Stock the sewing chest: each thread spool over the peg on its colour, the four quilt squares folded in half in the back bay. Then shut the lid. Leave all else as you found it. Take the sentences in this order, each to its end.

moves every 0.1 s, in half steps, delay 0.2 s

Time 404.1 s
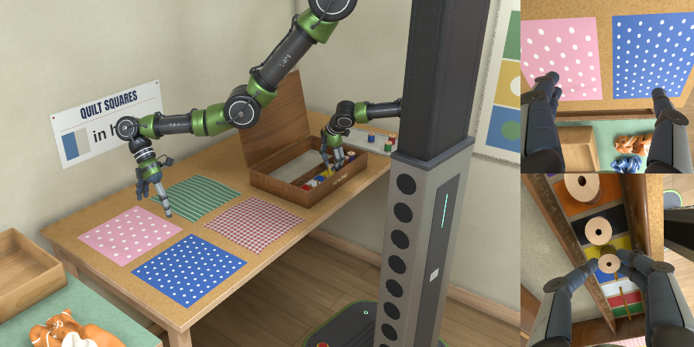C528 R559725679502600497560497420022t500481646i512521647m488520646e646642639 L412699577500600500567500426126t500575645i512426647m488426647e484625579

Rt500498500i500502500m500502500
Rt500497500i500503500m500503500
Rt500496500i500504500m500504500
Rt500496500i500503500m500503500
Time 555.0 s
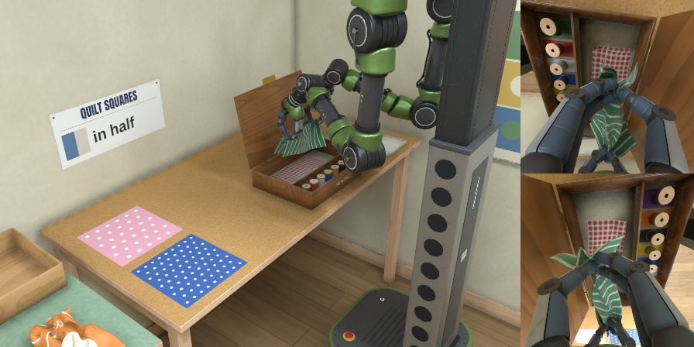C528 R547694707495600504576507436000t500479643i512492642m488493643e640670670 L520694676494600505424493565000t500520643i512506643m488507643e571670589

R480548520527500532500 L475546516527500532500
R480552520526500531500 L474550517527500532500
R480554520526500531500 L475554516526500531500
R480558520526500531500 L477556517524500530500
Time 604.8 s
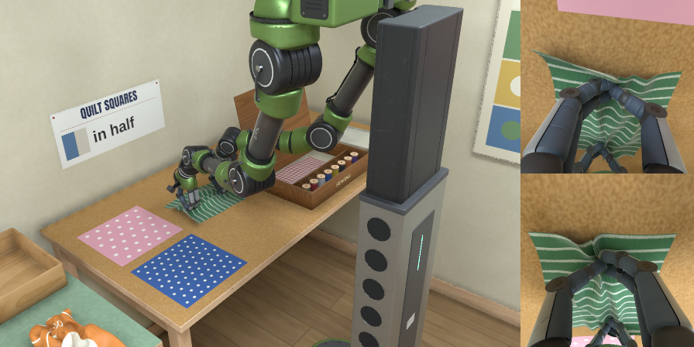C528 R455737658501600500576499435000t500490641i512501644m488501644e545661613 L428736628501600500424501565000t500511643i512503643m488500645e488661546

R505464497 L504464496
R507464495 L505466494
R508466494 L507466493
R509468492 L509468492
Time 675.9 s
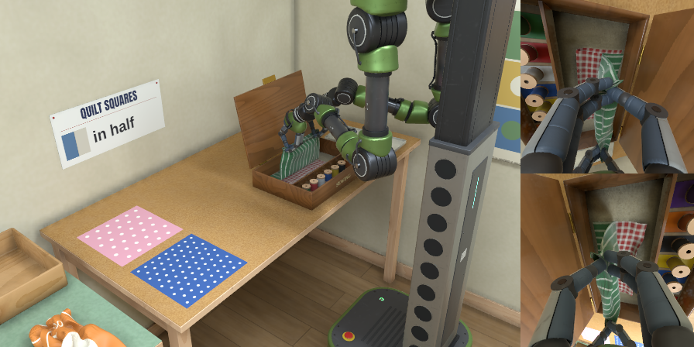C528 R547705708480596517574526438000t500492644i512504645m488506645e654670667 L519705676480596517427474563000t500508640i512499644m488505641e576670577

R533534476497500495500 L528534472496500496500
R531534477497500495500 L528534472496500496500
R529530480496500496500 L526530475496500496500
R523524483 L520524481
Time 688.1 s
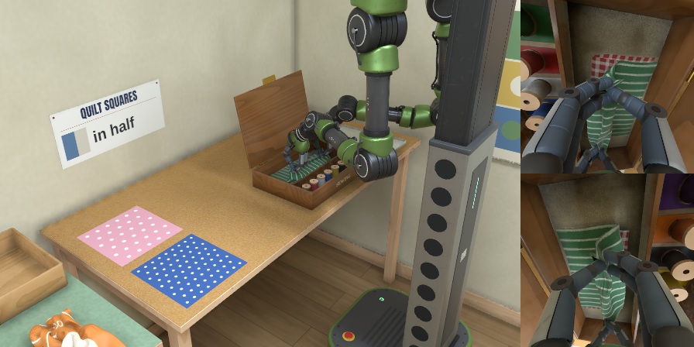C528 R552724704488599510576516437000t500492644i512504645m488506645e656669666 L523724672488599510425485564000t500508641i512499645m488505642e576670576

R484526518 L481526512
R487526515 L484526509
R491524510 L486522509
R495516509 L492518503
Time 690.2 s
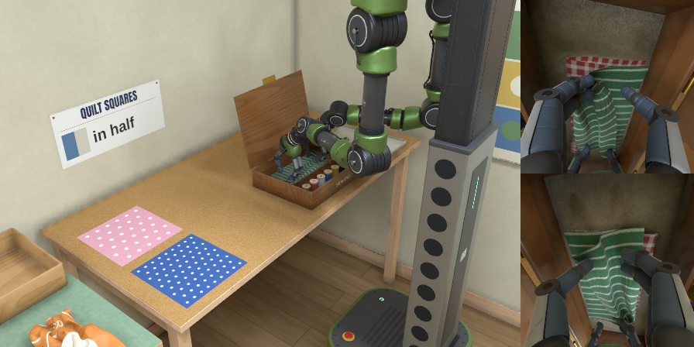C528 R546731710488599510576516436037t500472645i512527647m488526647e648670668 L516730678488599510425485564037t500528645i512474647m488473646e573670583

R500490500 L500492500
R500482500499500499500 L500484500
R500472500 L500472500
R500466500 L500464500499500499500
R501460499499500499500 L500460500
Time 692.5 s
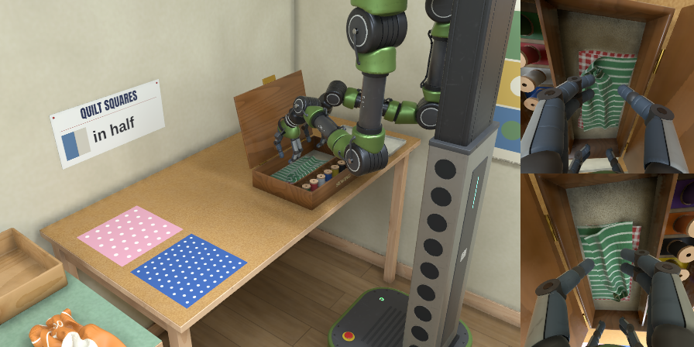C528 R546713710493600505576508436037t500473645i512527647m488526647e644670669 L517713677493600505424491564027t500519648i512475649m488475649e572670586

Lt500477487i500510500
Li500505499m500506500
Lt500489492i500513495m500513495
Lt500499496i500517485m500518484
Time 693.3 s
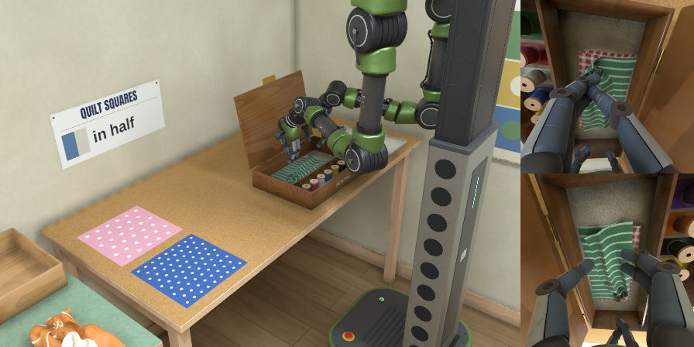C528 R546713710493600505576508436037t500473645i512527647m488526647e644670669 L517713677493600505424491564000t500479641i512485646m488485646e572670586

Lt500517509i500501485m500500486
Lt500518512i500500489m500500489
Lt500520513i500500490m500500490
Lt500521515i500500491m500500491
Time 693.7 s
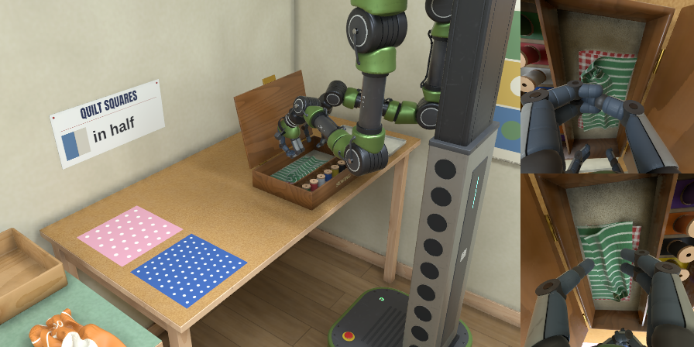C528 R546713710493600505576508436037t500473645i512527647m488526647e644670669 L517713677493600505424491564000t500475627i512486620m488487620e572670586

Lt500522516m500500492
Lt500523517i500500492
Lt500527520m500499493
Lt500521513m500500493
Lt500527518i500501492m500501492
Lt500526518
Lt500526519i500501493
Lm500501493
Li500501493
Li500501493
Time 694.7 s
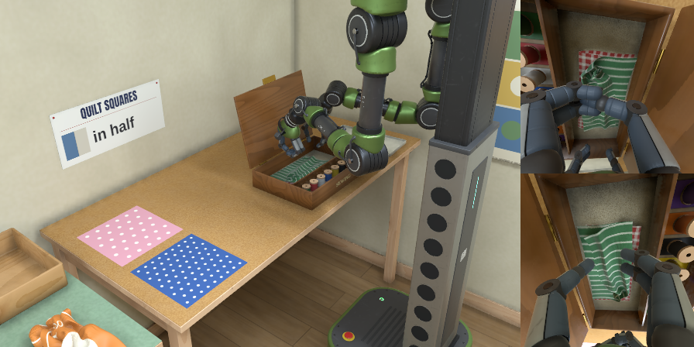C528 R546713710493600505576508436037t500473645i512527647m488526647e644670669 L517713677493600505424491564000t500477623i512487617m488487617e572670586

Li500501493m500501493
hold
Li500501493
Lt500525519m500501493
Li500501493
hold
Lt500525519
hold
Lt500525518i500500496m500500496
Lt500540525i500492511m500492511
Lt500563529i500469528m500468528
Lt500583525i500443529m500443529
Lt500586517i500439520m500439520
Lt500556498
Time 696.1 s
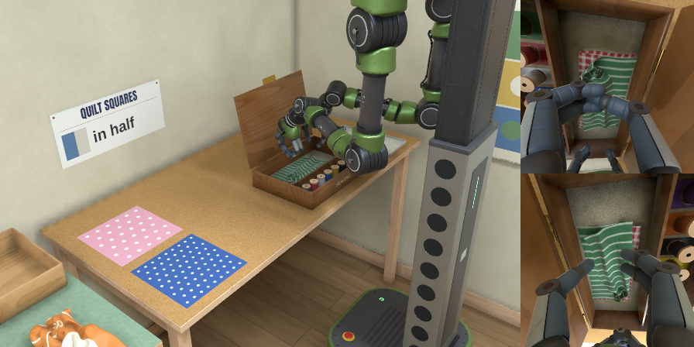C528 R546713710493600505576508436037t500473645i512527647m488526647e644670669 L517713677493600505424491564000t500483631i512490627m488490627e572670586

Lt500527493i500482497m500482497
hold
Li500496499m500496499
Lt500498501i500502501m500501501
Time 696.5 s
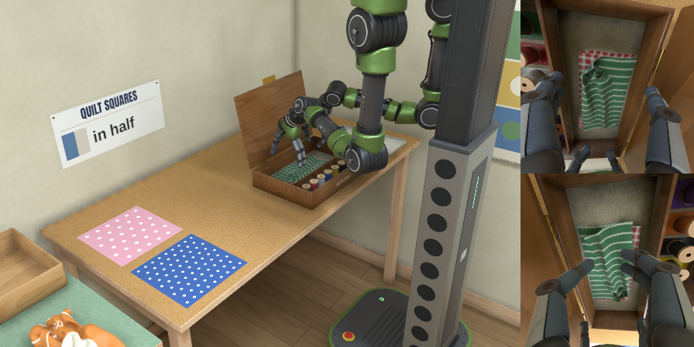C528 R546713710493600505576508436037t500473645i512527647m488526647e644670669 L517713677493600505424491564123t500570648i512429647m488429647e572670586

Lt500470509i500513505m500512505
Lt500436508i500535510m500535510
Lt500412494i500556508m500556508
Lt500416477i500554503m500554504
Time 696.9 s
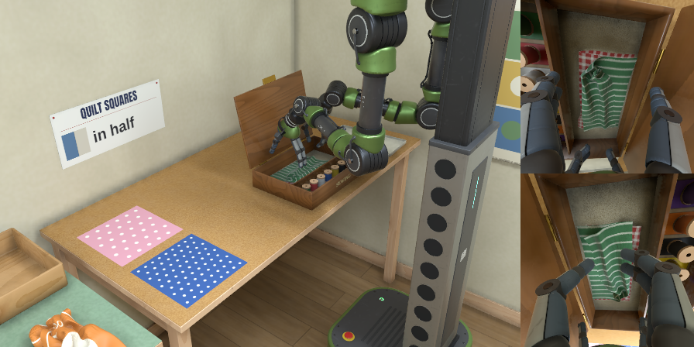C528 R546713710493600505576508436037t500473645i512527647m488526647e644670669 L517713677493600505424491564122t500568649i512429648m488428648e572670586

Lt500445476i500536500m500535500
Lm500517498
Li500506499m500509499
Lt500493494i500516493m500519492
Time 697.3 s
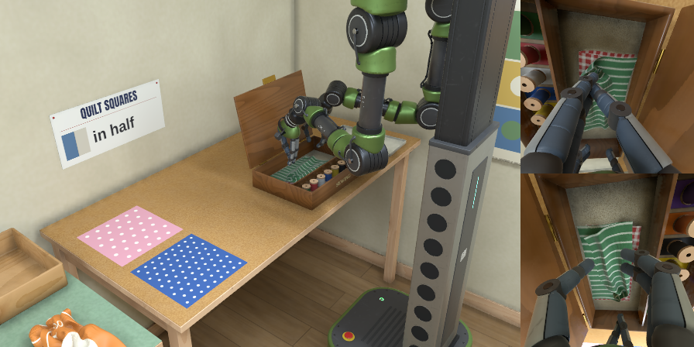C528 R546713710493600505576508436037t500473645i512527647m488526647e644670669 L517713677493600505424491564000t500480644i512478657m488477658e572670586

Lt500502498i500516476m500516477
Lt500515500i500513458m500513459
Lt500519501i500507456m500508456
Li500502471m500502471
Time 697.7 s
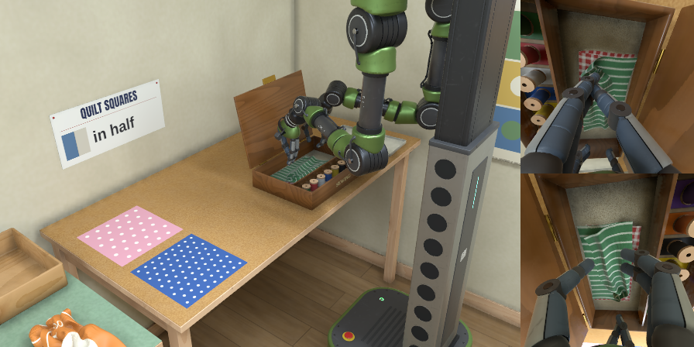C528 R546713710493600505576508436037t500473645i512527647m488526647e644670669 L517713677493600505424491564000t500482644i512484653m488484653e572670586

Lt500520509i500501482m500501482
Lt500522513i500500487m500499490
Lt500523515i500499489m500499491
Lt500520513i500498496m500498495
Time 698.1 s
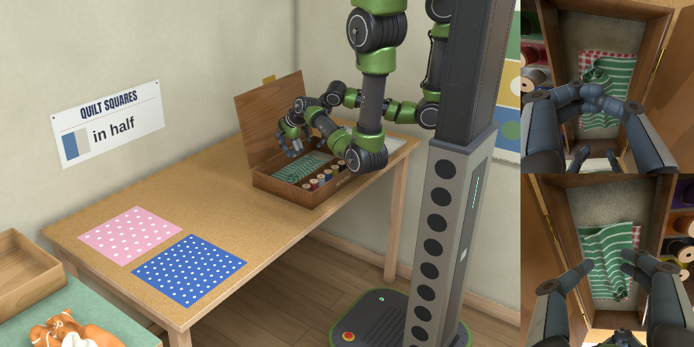C528 R546713710493600505576508436037t500473645i512527647m488526647e644670669 L517713677493600505424491564000t500476628i512487621m488488621e572670586

Lt500540523i500490511m500491509
Lt500567527i500467527m500469527
Lt500590522i500444527m500443528
Lt500596513i500436518m500438520
Lt500563496i500460502m500456503
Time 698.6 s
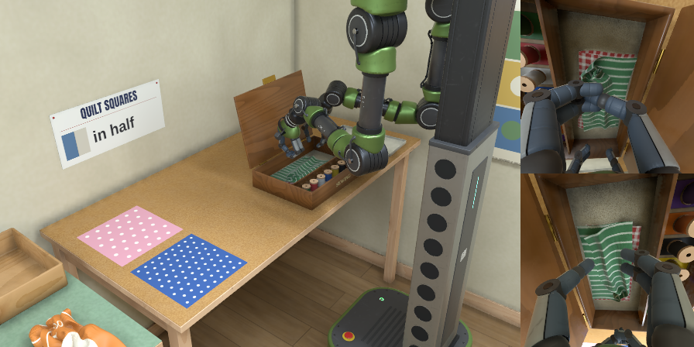C528 R546713710493600505576508436037t500473645i512527647m488526647e644670669 L517713677493600505424491564000t500481632i512487629m488488628e572670586

Lt500525493i500485497m500482496
Lt500507497i500498499m500494498
hold
R503498500 L501500499500498500500t500492499i500508499m500507499
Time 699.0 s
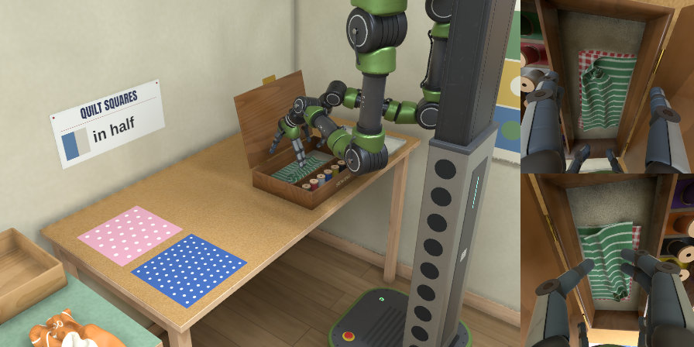C528 R546713710493600505576508436037t500473645i512527647m488526647e644670669 L517713677493600505424491564126t500575646i512424647m488427648e572670586

R504498501 L504500498501490499500t500488500i500512500m500512500
R507496504 L510500498503482497500t500489499i500510499m500510499
R510494507 L517500499504472496500t500490499i500509499m500509499
R512494508 L521500500507464495500t500489499i500509499m500509499
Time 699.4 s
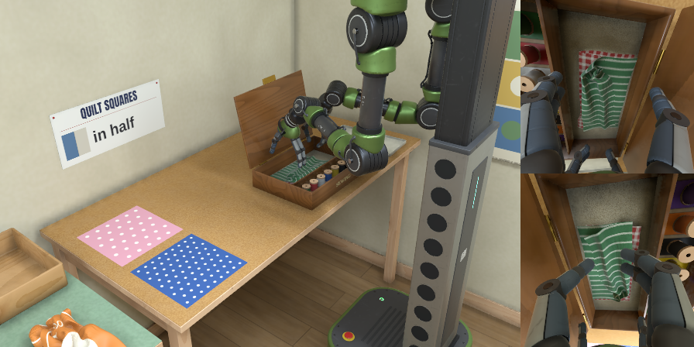C528 R546713710493600505576508436037t500473645i512527647m488526647e645670669 L517713677493600505423492563120t500569646i512432648m488433648e572670586

R513492509 L521502500507458493500t500488500i500510500m500511500
R513494509 L520504502507456493500t500487500i500511500m500512500
R513492509 L519504503507456493500t500487500i500512500m500512500
R513494509 L517504505505458494500t500487500i500512500m500512500
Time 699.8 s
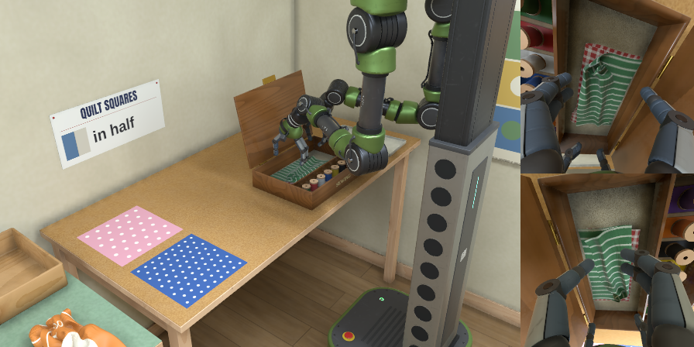C528 R547712711493600505576509436037t500473645i512527647m488526647e645670669 L519714677495600507413492548094t500556645i512444647m488445647e572670586

R515492508 L517504505505458494500t500487500i500512500m500512500
R515494508 L516504506507458493500t500495500i500512500m500511500
R515494508 L516504506507456493500t500495500i500505500m500505500
R513494509 L513504506507456493500t500497500i500505500m500505500
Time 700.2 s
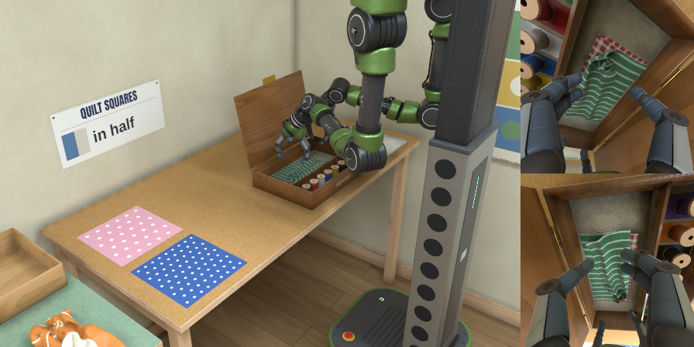C528 R549712713493600505576508436037t500473645i512527647m488526647e646670668 L522715678497599510404495526064t500540645i512458647m488459647e571670588

R513494509 L513506506507456493500t500492499i500505499m500505499
R513492509 L512506508507458493500t500498500i500503500m500502500
R513494509 L512506508507458493500
R513494509 L509506508505458491500
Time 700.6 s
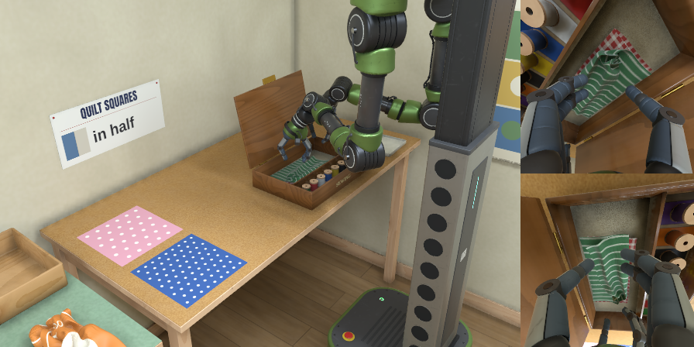C528 R551711715493600505576508436037t500473645i512527647m488526647e647670668 L524715679499599513400498502051t500534645i512466647m488466647e571670591

R513494509 L508508510504458490500
R513494509 L505508512504458490500
R515496508 L505510515504458490500
R515496508 L502508515505456488500
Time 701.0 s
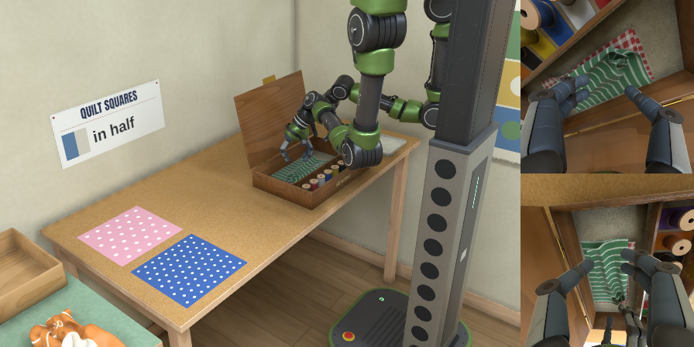C528 R553710716493600505576509436037t500473645i512527647m488526647e648670667 L526717681500599516402503478049t500534645i512467647m488467647e570670594

R515496508 L501508517505456488500
R515494511 L501510517505456488500
R513494509 L500510518504458490500
R513496509 L497512519504458490500
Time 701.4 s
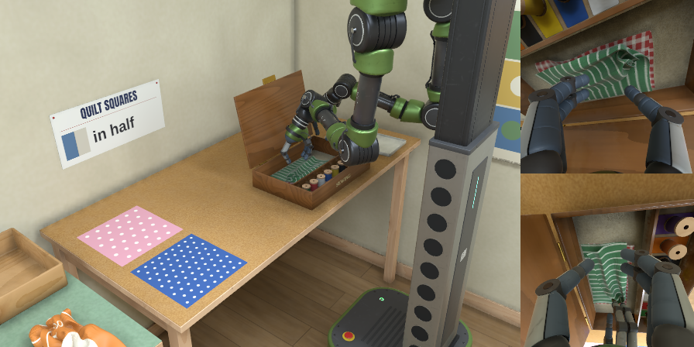C528 R555709718493600505576508436037t500473645i512527647m488526647e649670667 L526718684502598519411510456050t500534645i512467647m488467647e568669599

R515496508 L494510522505458491500
R515496508 L495512520505460491500
R512496508 L495508517505466491500
L496506513503476494500
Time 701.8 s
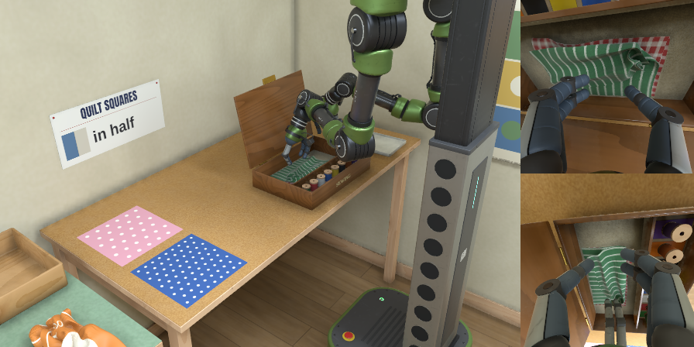C528 R557709720493600505576508436037t500473645i512527647m488526647e650670666 L526720687502598522425516436050t500534645i512467647m488467647e566668605

R504498501
L500502503501494499500
L501500499
hold
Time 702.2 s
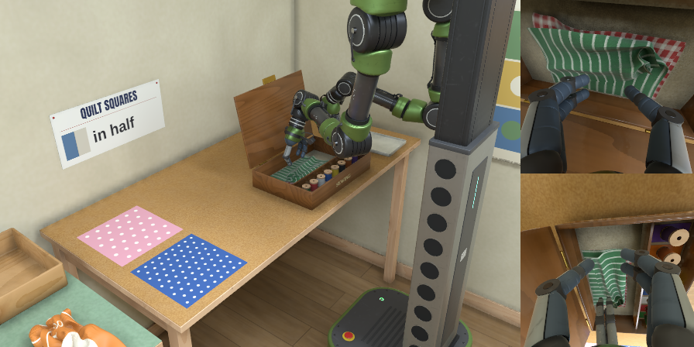C528 R559708721493600505576508436037t500473645i512527647m488526647e651670666 L525722690502597524436520426050t500534645i512467647m488467647e564667608

hold
hold
L500504497
R501498499 L500508497
L500516494
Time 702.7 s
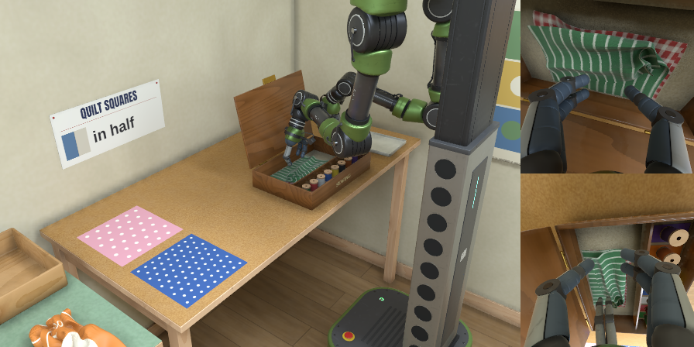C528 R559708721493600505576508436037t500473645i512527647m488526647e651670666 L525722690502597525437521425050t500534645i512467647m488467647e564667608

L498520493
L498526493
L498526493
L500528494
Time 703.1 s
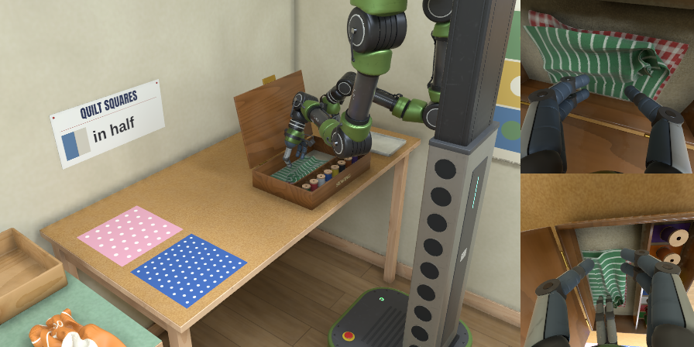C528 R559708721493600505576508436037t500473645i512527647m488526647e651670666 L525724690502597525437521425050t500534645i512467647m488467647e564667608

L500528497
L500528497
L501526499
L501522499
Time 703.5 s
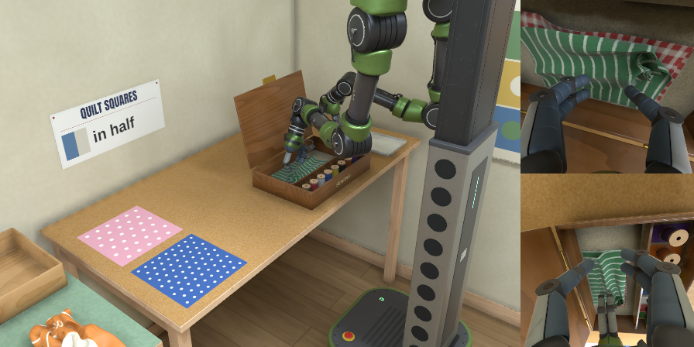C528 R559708721493600505576508436037t500473645i512527647m488526647e651670666 L524729689502597525437521425050t500534645i512467647m488467647e564667608

L501518499
hold
hold
hold
